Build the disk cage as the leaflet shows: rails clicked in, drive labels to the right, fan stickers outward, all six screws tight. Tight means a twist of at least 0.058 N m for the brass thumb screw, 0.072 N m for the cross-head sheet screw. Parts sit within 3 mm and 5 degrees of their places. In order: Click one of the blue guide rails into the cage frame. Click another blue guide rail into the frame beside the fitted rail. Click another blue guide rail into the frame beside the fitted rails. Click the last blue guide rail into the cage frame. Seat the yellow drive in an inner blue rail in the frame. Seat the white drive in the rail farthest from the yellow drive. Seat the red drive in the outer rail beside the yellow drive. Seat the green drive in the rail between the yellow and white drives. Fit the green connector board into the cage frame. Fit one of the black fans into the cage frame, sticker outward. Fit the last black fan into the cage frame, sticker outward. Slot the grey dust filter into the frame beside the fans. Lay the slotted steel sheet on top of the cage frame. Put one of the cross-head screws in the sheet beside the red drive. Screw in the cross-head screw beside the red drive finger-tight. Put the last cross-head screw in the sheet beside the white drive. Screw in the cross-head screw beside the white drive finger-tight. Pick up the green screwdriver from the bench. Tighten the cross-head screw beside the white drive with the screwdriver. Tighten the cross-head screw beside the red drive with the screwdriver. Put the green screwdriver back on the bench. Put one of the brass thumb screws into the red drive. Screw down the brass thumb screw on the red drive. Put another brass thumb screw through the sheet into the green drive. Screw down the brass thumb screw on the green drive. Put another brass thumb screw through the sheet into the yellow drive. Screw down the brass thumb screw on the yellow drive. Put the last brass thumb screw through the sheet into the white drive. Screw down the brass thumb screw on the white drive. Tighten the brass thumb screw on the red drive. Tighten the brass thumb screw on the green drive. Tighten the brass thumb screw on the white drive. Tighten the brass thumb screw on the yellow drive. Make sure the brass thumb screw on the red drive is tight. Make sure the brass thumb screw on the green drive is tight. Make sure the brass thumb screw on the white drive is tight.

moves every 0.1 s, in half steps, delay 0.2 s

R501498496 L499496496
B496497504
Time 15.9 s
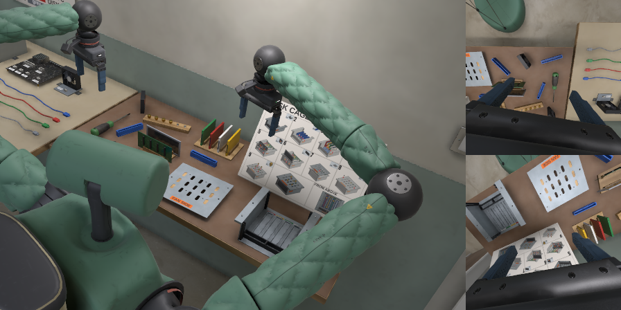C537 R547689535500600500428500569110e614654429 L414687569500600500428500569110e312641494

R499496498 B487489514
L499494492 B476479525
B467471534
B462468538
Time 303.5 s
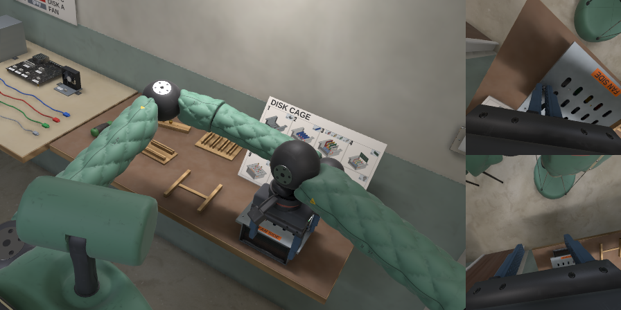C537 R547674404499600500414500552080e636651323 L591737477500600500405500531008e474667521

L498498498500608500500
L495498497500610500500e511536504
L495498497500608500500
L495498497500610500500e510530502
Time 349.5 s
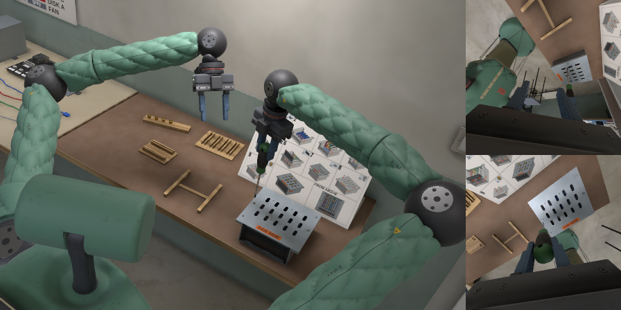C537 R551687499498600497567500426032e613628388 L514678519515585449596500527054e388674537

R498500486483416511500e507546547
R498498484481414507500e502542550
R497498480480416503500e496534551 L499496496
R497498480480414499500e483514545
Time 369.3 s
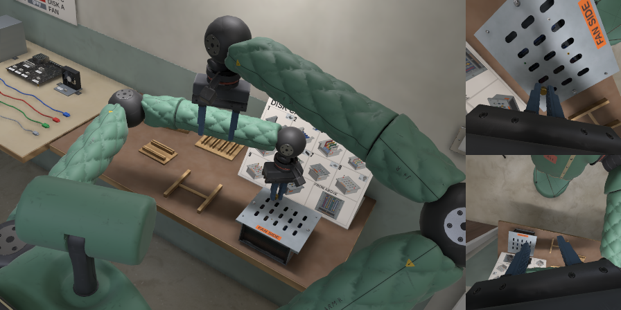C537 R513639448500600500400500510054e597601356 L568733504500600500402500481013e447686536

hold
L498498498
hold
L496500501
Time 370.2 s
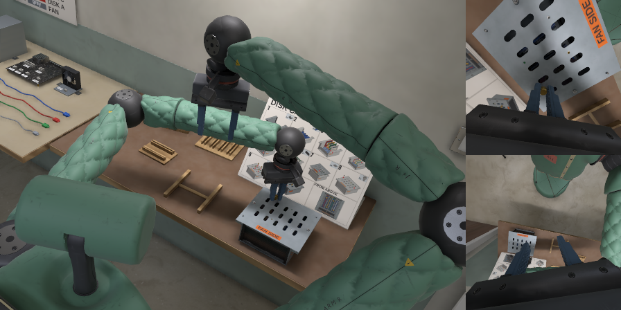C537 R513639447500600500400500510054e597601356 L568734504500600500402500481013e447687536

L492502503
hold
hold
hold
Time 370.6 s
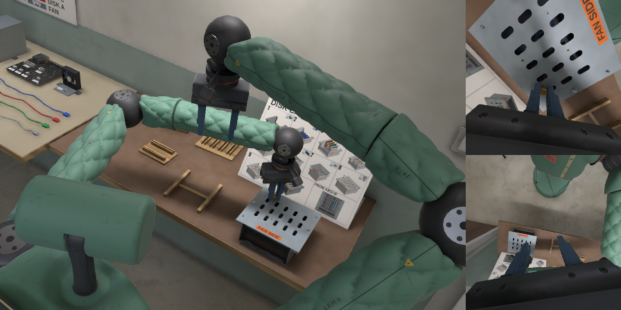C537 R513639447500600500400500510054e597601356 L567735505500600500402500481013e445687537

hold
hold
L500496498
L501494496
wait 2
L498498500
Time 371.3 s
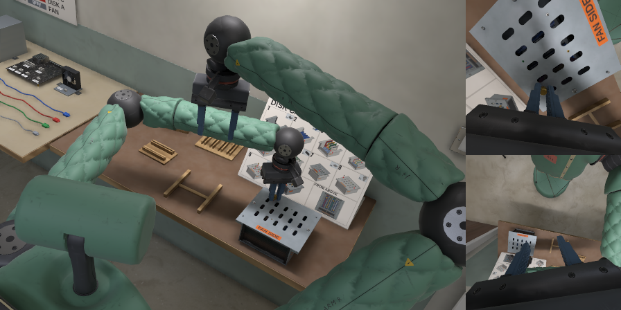C537 R513639447500600500400500510054e597601356 L568734504500600500402500481013e446687537

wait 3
L498498498
L496500501
L496502501
L498502500
L498500498
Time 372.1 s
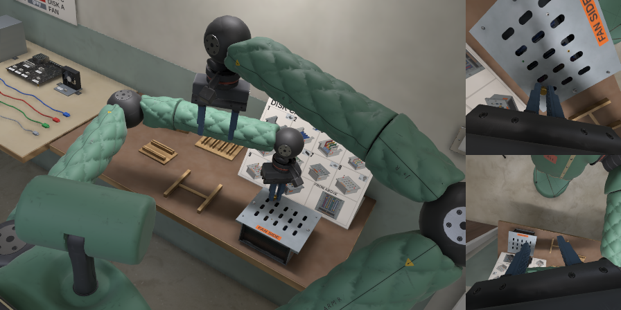C537 R513639447500600500400500510054e597601356 L567735505500600500402500481013e446688537

L498500498
hold
L498498498
L500498498500500500500
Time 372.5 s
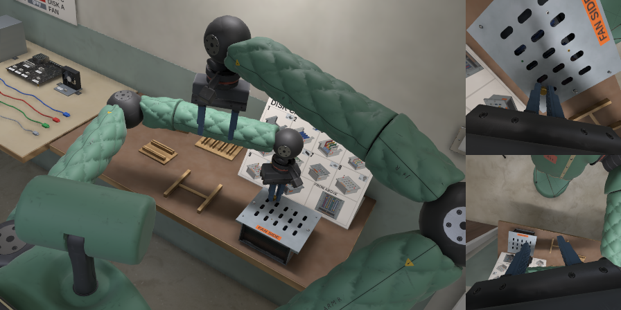C537 R513639447500600500400500510054e597601356 L567736504500600500402500481013e446688537

hold
hold
L498500498
hold
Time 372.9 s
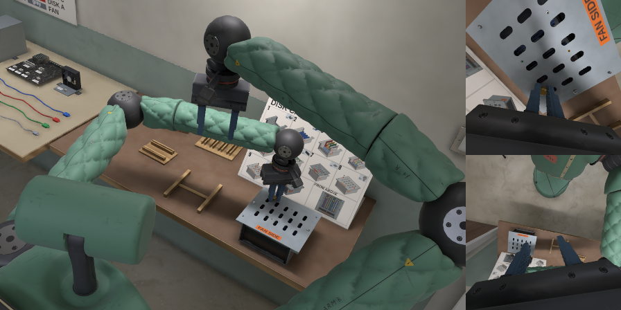C537 R513639447500600500400500510054e597601356 L567736504500600500402500481013e446688537

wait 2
L498500498500546500500
L498500498500592500500e504518501
L498500498500608500500
L498500498500608500500
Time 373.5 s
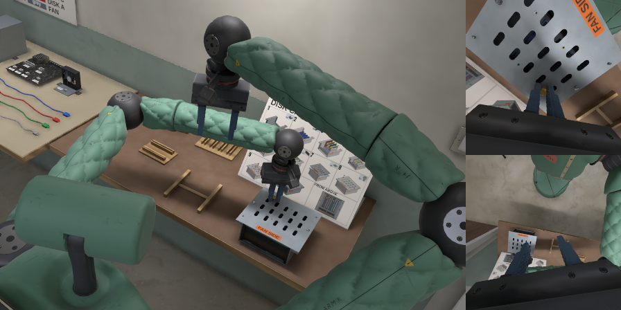C537 R513639447500600500400500510054e597601356 L567736504500600500401500515013e446689537

L498500498500610500500e502520502
L498500500500612500500
L498500500500608500500e506514499
L498500500500608500500
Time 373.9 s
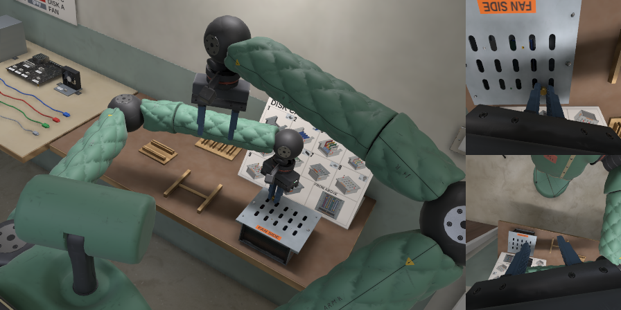C537 R513639447500600500400500510054e597601357 L567736505500600500445500584013e446692537

L498500500500610500500
L498500500500610500500e504518501
L498500500500610500500
L498500500500612500500e508512499
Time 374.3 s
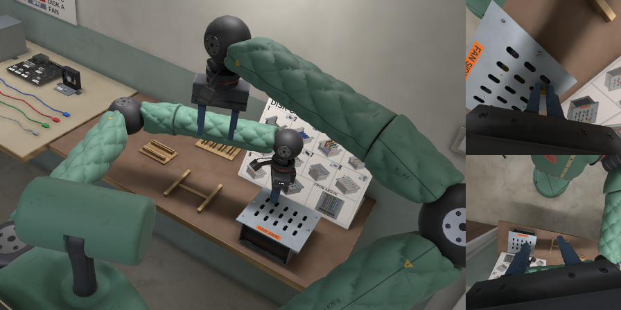C537 R513639447500600500400500510054e597601357 L567736505500600500524500597013e446694537

L498500500500612500500
L498500500502608500500
L498500500502606500500e508512499
L498500500500608500500
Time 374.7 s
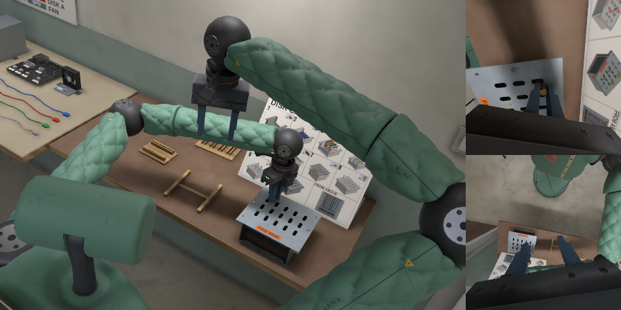C537 R513639447500600500400500510054e597601356 L567736505500600500588500547013e447696538

L498500500500610500500e506510499
L498500498502610500500
L498500498502606500500
L500500498500606500500e506514499
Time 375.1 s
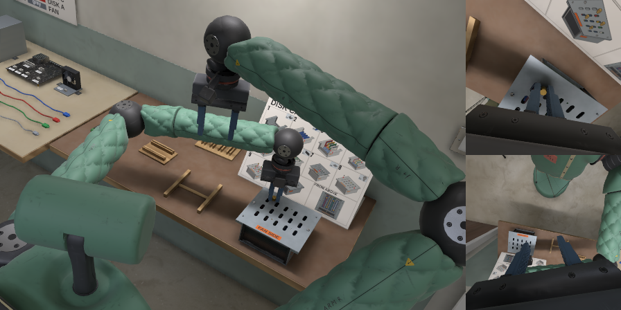C537 R513639447500600500400500510054e597601356 L567736505500600500594500465013e447697538

L500500498500610500500
L498500498502608500500e504512499
L498500498502604500500
L498500500500566500500
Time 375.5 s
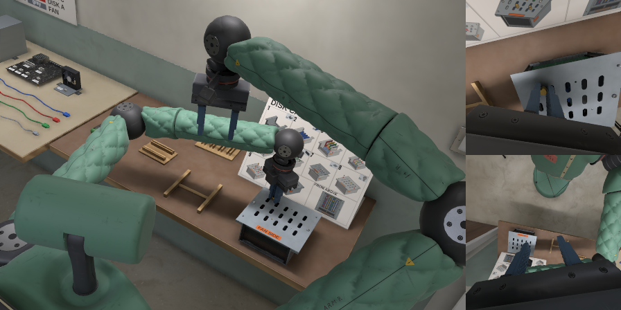C537 R513639447500600500400500510054e597601356 L567736505500600500537500407013e447699537

L498500500500524500500
hold
hold
L498500500500500500510
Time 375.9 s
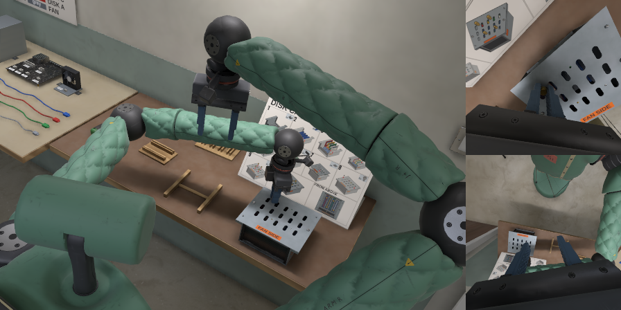C537 R513639447500600500400500510054e597601356 L567736505500600500509500400013e448700537

L498500500500500500507
hold
hold
L498494498502478500500e502498500
L498496498502434500500
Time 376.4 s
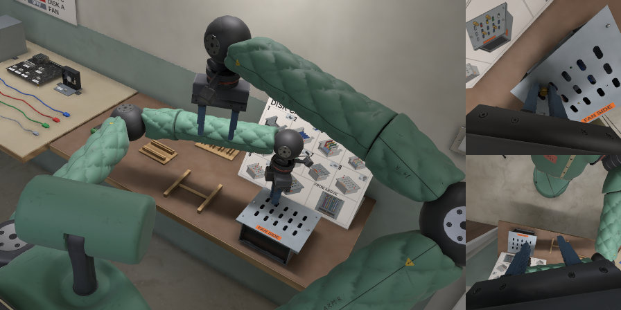C537 R513639448500600500400500510054e597601356 L567736505500600500508500400020e447700537

L498496498500404500500e504498497
Re504514512 L498498498500392500500
L498494500500392500500
L498492498500392498500
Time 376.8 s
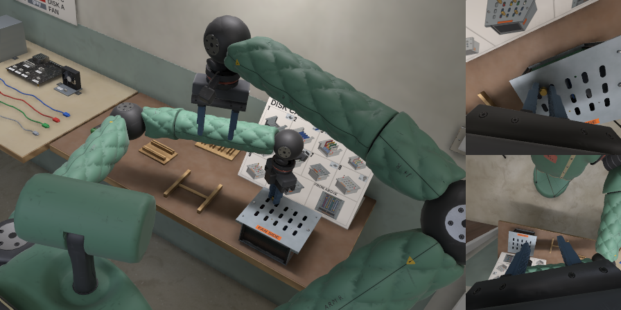C537 R513639447500600500400500510054e597602356 L567737505500600500558500419020e447698537

L496500499500390500500
L496496501500394500500e502502500
L498496498500394500500
L498496498500392500500e502498500
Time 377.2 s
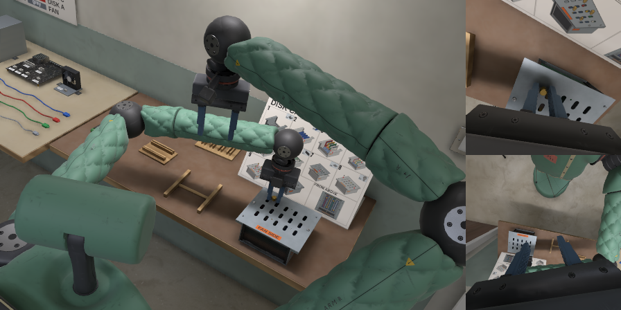C537 R513639447500600500400500510054e597601357 L567736505500600500599500488020e447697538

L498498498500390500500
L498496498500392500500e506492497
L497498496500390500500
L498496498500390500500
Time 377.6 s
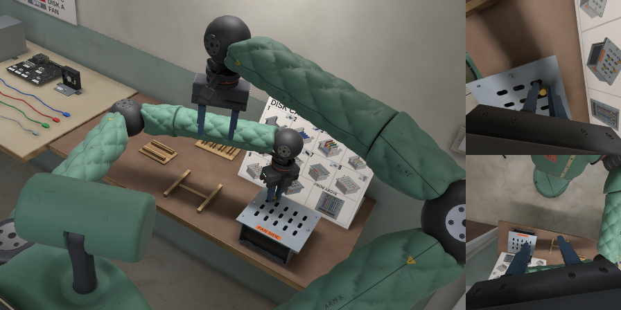C537 R513639447500600500400500510054e598601357 L567736505500600500576500565020e446695537

L498496498500394500500e502496500
L498496498500394500500
L498496498500394500500
L498498498500390500500e502500500
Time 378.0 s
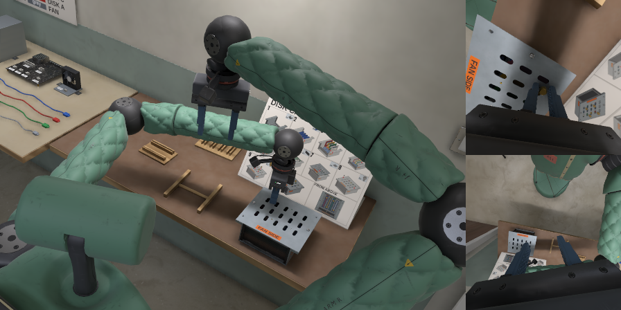C537 R513639448500600500400500510054e597601357 L567736505500600500503500600020e446693537

L500496498500392500500
L500496498500392500500e506490497
L499498496500392498500
L498496498500392498500
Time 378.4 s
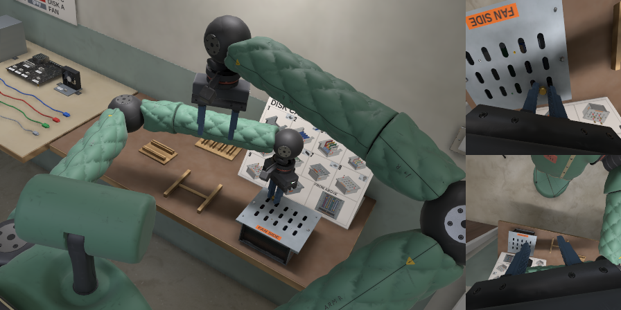C537 R513639447500600500400500510054e598601357 L567736505499600500428500569020e446691537

L498494500500394500500e502496500
L498496500500392500500
L500496498500392500500e504490497
L500498498500390500500
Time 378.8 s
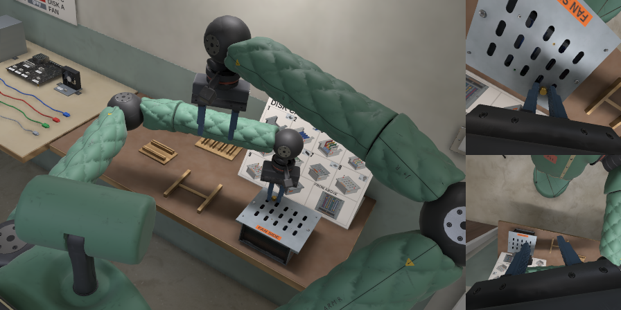C537 R513639448500600500400500510054e598600357 L567735505500600500400500494020e446688537

L500496500500414500500
L498496500500458500500
L498498498500488500500
hold
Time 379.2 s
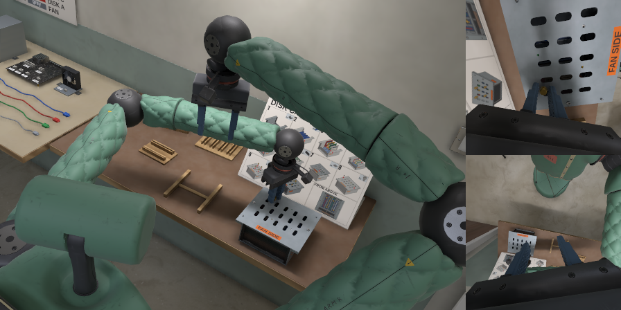C537 R513639447500600500400500510054e597601357 L568736505500600500427500431020e446686537

L498496498
hold
hold
hold
L498494498
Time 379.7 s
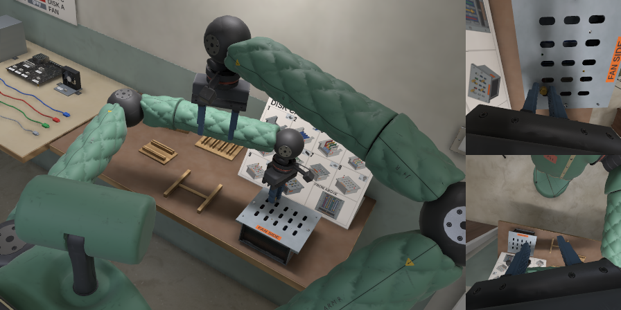C537 R513639447500600500400500510054e597601357 L568736504500600500429500430020e446686537

hold
hold
L498498500
L498498500500500500480
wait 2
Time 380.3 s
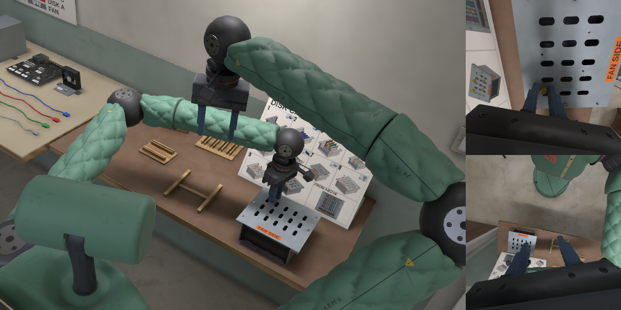C537 R513639447500600500400500510054e597601357 L567735505500600500429500430020e446686537

hold
L498498498500504498500
L498498498500542498500e506504499
L498496498500584500500
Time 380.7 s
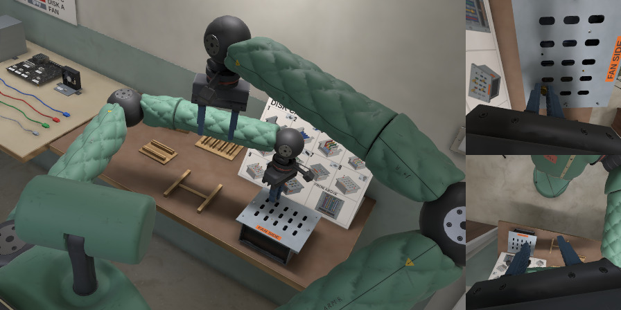C537 R513639447500600500400500510054e597601357 L567735505500600500429499430013e446686537

L498496498502604500500
L498498498500610500500
L498498498500608500500e504520501
L498496498500608500500
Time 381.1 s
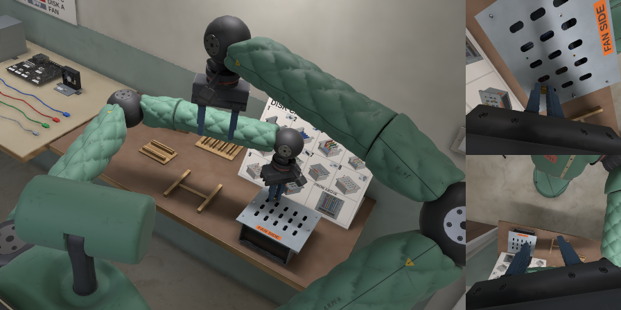C537 R513639447500600500400500510054e597601357 L567735504500600500401500486013e446689537

L496496499500606500500e504518501
L496498499500608500500
L498498498500608500500e508512499
L498498498500608500500
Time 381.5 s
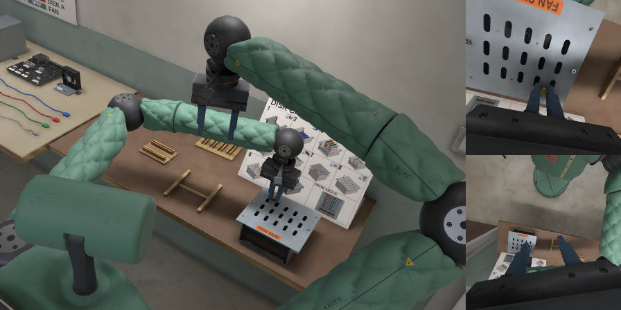C537 R513639447500600500400500510054e598600357 L567735504500600500423500564013e446691537

L498496500500606500500
L498496500500610500500e508514499
L498498500500606500500
L498496500500608500500
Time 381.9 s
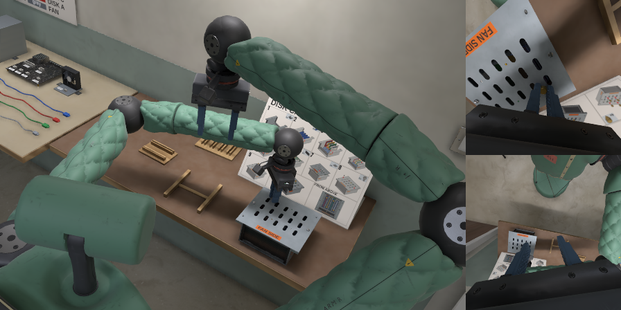C537 R513639447500600500400500510054e597601356 L567735505500600500496500600013e446693537

L498496500500608500500e508512499
L498496500500606500500
L498496498502608500500
L498496498502610500500e508510499
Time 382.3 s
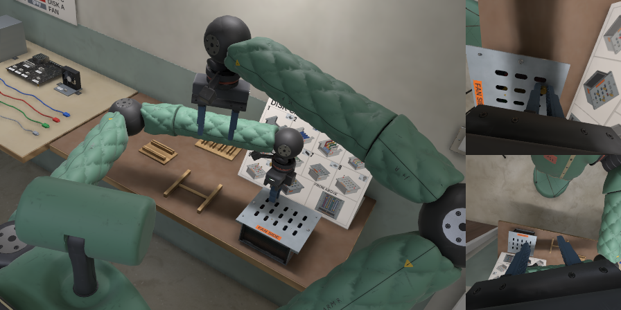C537 R513639447500600500400500510054e597602356 L567735505500600500570501571013e447695537

L498498500500606500500
L498498500500606500500e508510499
L498496500500608500500
L500496498500610500500
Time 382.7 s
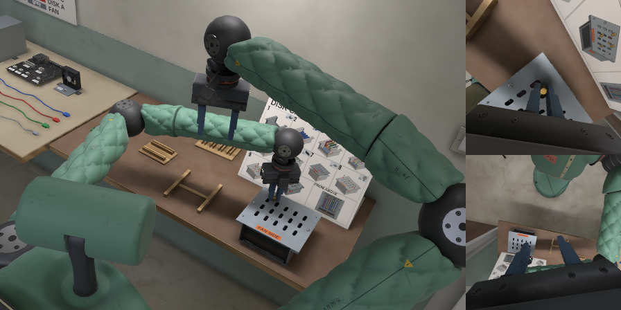C537 R513639447500600500400500510054e597602356 L567735505500600500600500496013e447697537

L500496498500606500500e506510499
L500496498500608500500
L498496498500606500500
L498496498500604498500e504510499
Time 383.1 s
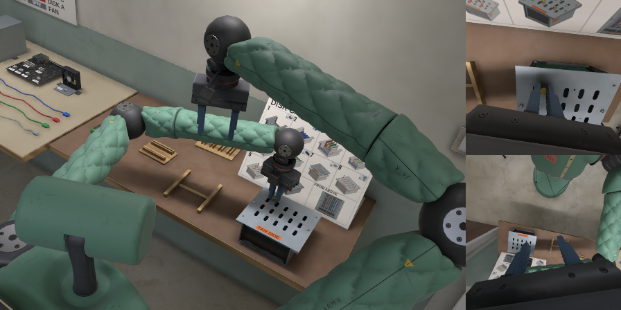C537 R513639448500600500400500510054e597601357 L567735505500600500564500423013e448698537

L498496498500566498500
L498496500500522500500
hold
hold
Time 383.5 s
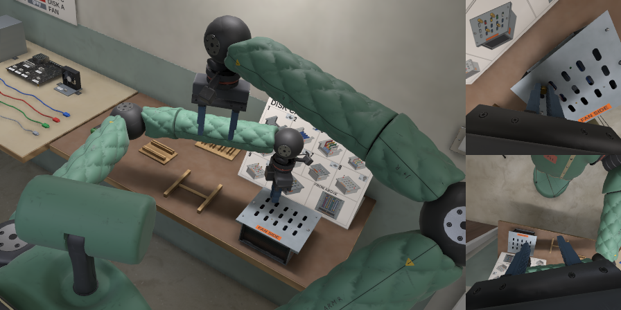C537 R513639447500600500400500510054e597601357 L567735505500600500509500400013e447699537

L498496498500500500510
L498496498500500500507
hold
hold
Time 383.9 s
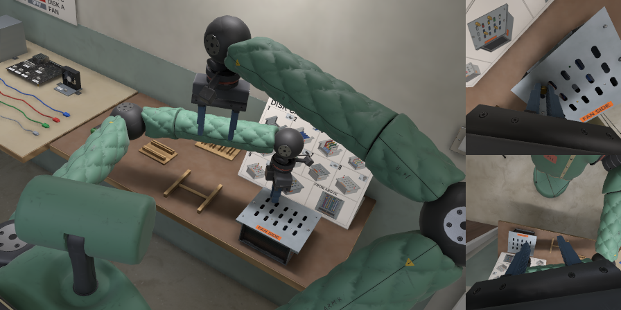C537 R513639447500600500400500510054e597601357 L567735505500600500508500400022e447699537

L500498498500494500500
L498498500500458500500
L498498500500416500500
L498498500500396500500e500500500
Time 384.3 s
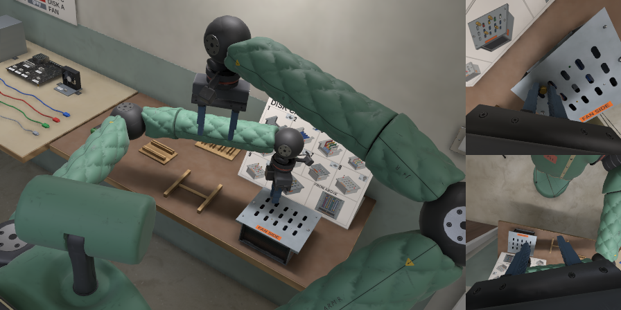C537 R513639447500600500400500510054e597601357 L568735505500600500514500401020e448699537

L498496498502394500500
L496496499502390500500
L496496499500392500500e500500500
L498496500500394500500
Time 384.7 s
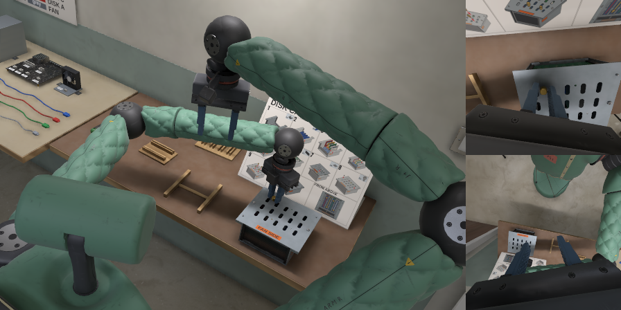C537 R513639447500600500400500510054e597601357 L567735505500600500580500440020e447698537

L498496498500392500500e502498500
L498498498500392500500
L496496499500394500500e500498500
L496498499500392500500
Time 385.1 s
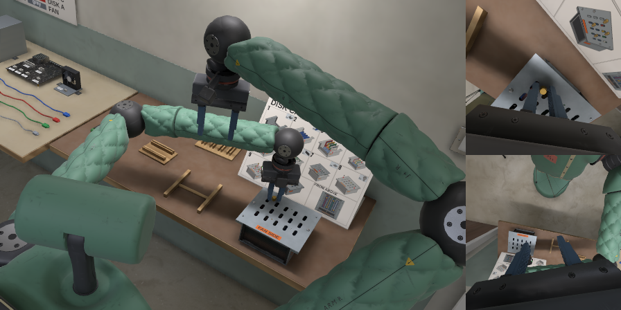C537 R513639448500600500400500510054e598600357 L567735505500600500598500519020e447696537

L498496498500390500500e506494497
L499498496500394500500
L498496498500394500500
L498494498500394500500e502496500
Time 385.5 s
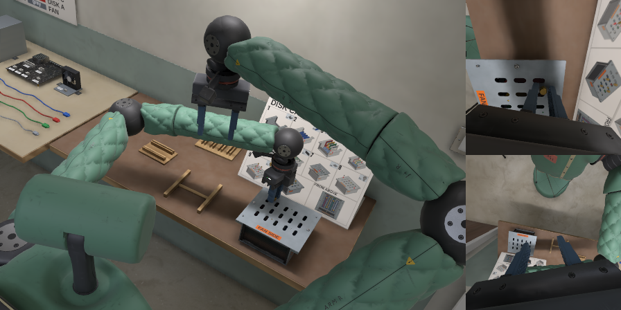C537 R513639447500600500400500510054e597602356 L567736505500600500552500586020e447694537

L498498498500392500500
L498498498500392500500e502498500
L498498498500392500500
L500496498500392500500e506490497
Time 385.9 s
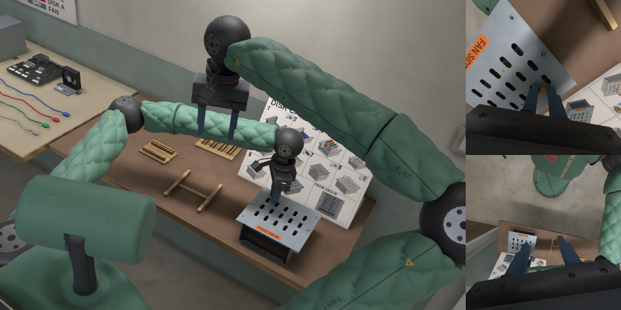C537 R513639447500600500400500510054e597601357 L567735504499600500472500596020e446692537

L500498498500394498500
L500496498500392498500
L498496498500392500500e502498500
L498496498500390500500
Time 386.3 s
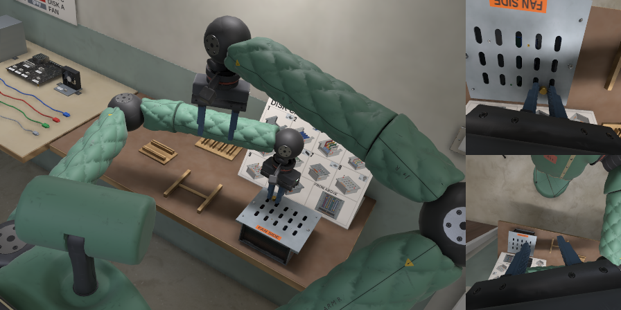C537 R513639447500600500400500510054e597601356 L567735504500600500411500545020e446690537

L500496500500392500500e506490497
L500498500500392500500
L500496498500396500500
L498496498500432500500
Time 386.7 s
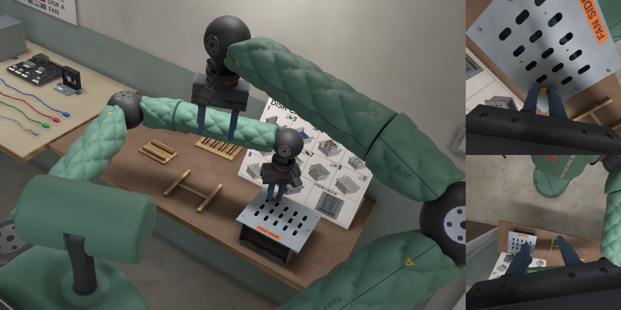C537 R513639447500600500400500510054e597601357 L567735505500600500407500464020e446687537

L498496500500476500500
hold
L498498498
hold
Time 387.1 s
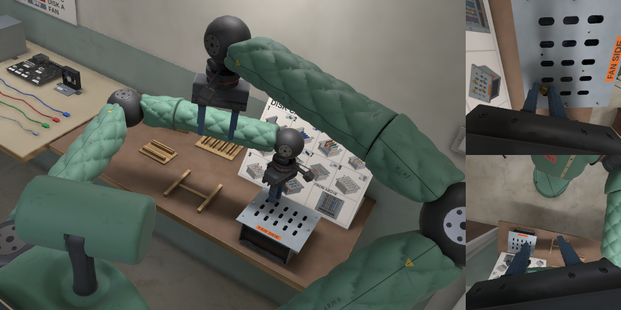C537 R513639447500600500400500510054e597601357 L568735505500600500428500430020e446686537

hold
L498496498500500500480
hold
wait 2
L498498500500520500500e504502499
